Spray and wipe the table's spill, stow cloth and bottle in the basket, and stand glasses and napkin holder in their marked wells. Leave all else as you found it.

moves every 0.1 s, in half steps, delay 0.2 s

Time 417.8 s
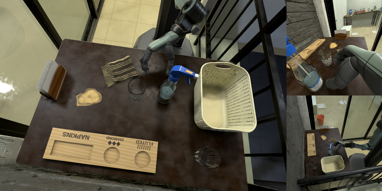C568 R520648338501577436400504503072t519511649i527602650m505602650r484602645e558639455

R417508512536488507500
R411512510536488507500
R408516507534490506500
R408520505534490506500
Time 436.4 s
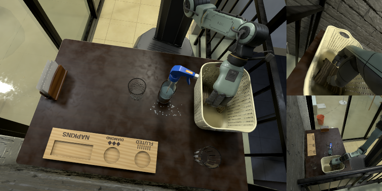C568 R589654311506600498461501408050t520521649i527591650m505591650r484591645e570631417

R500454500t500498500i500501500m500502500r500502500
R499434497t500495500i500505500m500505500r500506500
R497422501498500499500t500491500i500508500m500508500r500509500
R491414510492508498500t500492500i500508500m500508500r500508500
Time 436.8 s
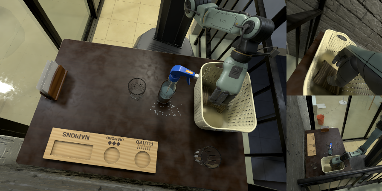C568 R589645312506600498461500408053t519520649i527592650m505593650r484593645e571630414

R483410520485518495500
R475410526481524494500
R464414528479524493500i500501500
R456418528479524493500t500499500
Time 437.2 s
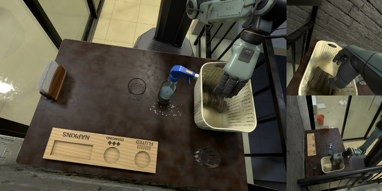C568 R585625315508599486451492413069t519512649i527600650m505600650r484601645e572629412

R449420528479524493500
R444424526479524493500
R436430524480524492500
R428436522480522490500
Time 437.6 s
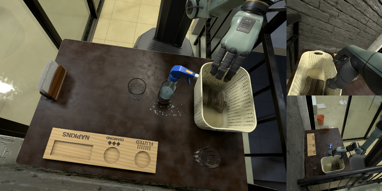C568 R575607320509594468436482426070t519511649i527600650m505600650r484601645e571629412

R421442517481522488500
R414456515484522484500
R408468513486520483500
R405484510490520480500
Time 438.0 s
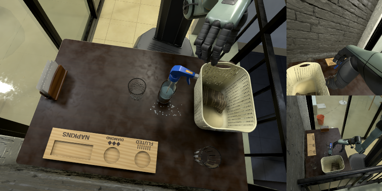C568 R558594324512588453422479441070t519511649i527600650m505600650r484601645e565628410

R403500507493520477500
R408520507495520477500
R419534506498518479500
R440534504502514482500
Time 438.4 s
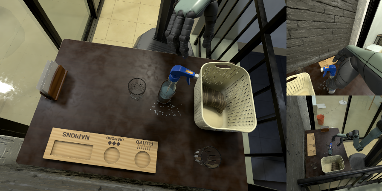C568 R537593325519582446412490454070t519511649i527600650m505601650r484601645e554629412

R461530503502510488500
R483518501
R496504501501502498500
R500500500500500500500
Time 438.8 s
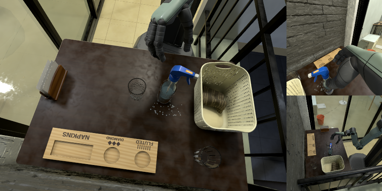C568 R528600326524580444408500460070t519511649i527600650m505601650r484601645e550631416

hold
hold
R505514489500502500500
R511530478500504500500
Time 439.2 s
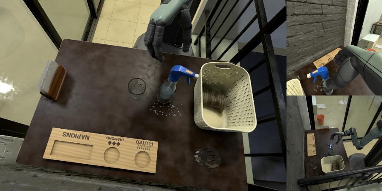C568 R528600326524580444408500460070t519511649i527600650m505601650r484601645e550631416

R513540473500506500500
R513542471500506500500t500502500i500499500m500498500r500498500
R513542473t500506500i500495500m500495500r500495500
R512540474t500509500i500492500m500491500r500491500
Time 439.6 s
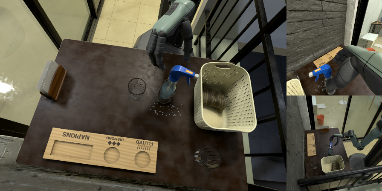C568 R530608320522580444407500464070t519512649i527600650m505600650r484601645e553632419

R507532477t500511500i500489500m500489500r500489500
R505524483t500511500i500489500m500489500r500489500
R505512491t500510500i500489500m500489500r500489500
Rt500509500i500489500m500489500r500489500
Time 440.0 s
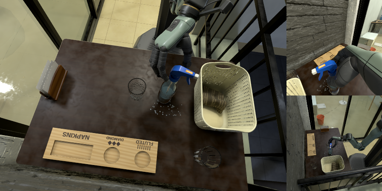C568 R532615315522580444407500464047t519523649i527589650m505589650r484589645e554633421

R500500500t500509500i500494500m500494500r500496500
Rt500503500i500494500m500494500r500496500
Rt500500499i500498499m500499499r500495500
Rt500506498i500494498m500497498r500493500
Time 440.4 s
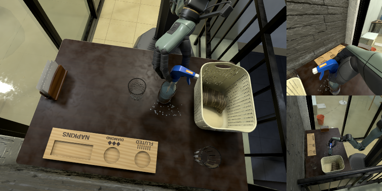C568 R532615315521580444407500464030t519531649i527580650m505580650r484580645e554633421

Rt501514496i500492497m500496498
Rt502518496i500491498m501495499
hold
Ri499491498m501495498
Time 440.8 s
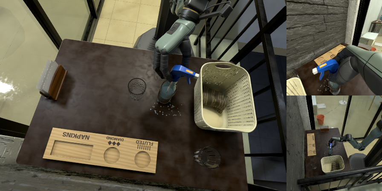C568 R532616315522580444407500464028t519531648i528578649m505579649r484574645e554633421

Ri499490497m500494498
hold
R500494500
R500474500
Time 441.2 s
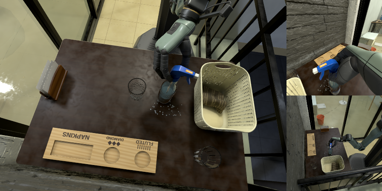C568 R532616315521580444407500464027t520532648i527578650m505579650r484573645e554633421

R499448496
R503424478500498500500
R506410460502496501500
R512408447502494501500
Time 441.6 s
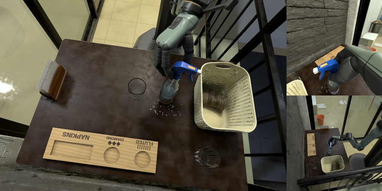C568 R532605313522580444407500464027t520532648i527578650m505579650r484573645e553630412

R519412441500492500500
R527416439498494499500
R538418440498494499500
R548420442500494500500
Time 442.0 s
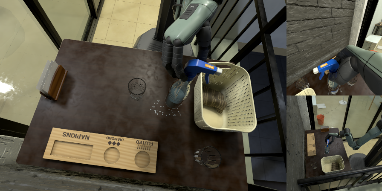C568 R536588302524580445408500460027t520532648i527578650m505579650r484573645e552620396

R555428444500496500500
R570436451497496501500
R583450461498496499500
R593476479498496499500
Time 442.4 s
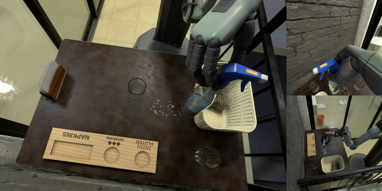C568 R549571288526580446410500456027t519532648i527578650m505579650r484573645e559602377

R598504495
R589538511
R575566521500498500500
R555584526
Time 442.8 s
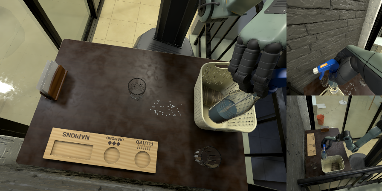C568 R570571286527580447411500455027t520532648i527578650m505579650r484573645e572601377

R538594525
R526598519
R515594513
R508576509
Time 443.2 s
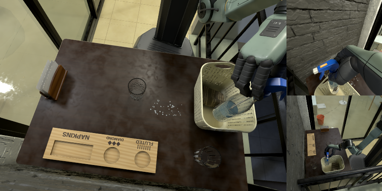C568 R580592290527580447411500454027t520532648i527578650m505579650r484573645e575615391

R501556504
R499528502
hold
hold
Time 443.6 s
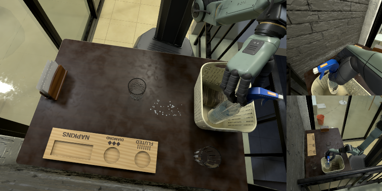C568 R581604291527580447411500454027t519532648i527578650m505579650r484573645e574620398

hold
hold
hold
hold
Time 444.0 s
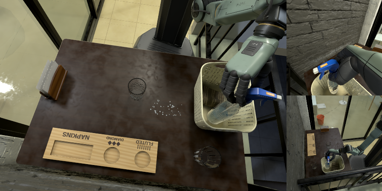C568 R581604291528580447411500454027t520532648i527578650m505579650r484573645e574621399

hold
hold
hold
hold
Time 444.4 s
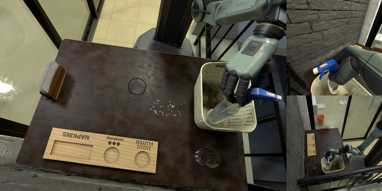C568 R581604291528580447411500454027t519532648i527578650m505579650r484573645e574621399

R499514502
R497532501
R497538501
R499534502498500499500
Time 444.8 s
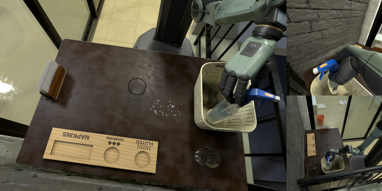C568 R581607291528580447411500454027t519532648i527578650m505579650r484573645e574621400

R500524500
R500520500t501512497i500493498m500495498
R500510500t500504499i500497499m500498499
Rt500499500i500501500m500501500
